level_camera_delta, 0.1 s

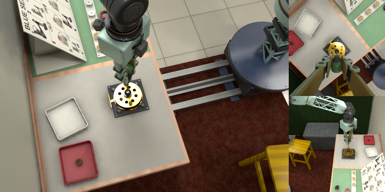R -32 841 439, 0 100 0, 55 0 84, 29. Camera 1050, 3 92 39, 100 -3 0

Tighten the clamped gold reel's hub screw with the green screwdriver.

R500505500500498500472
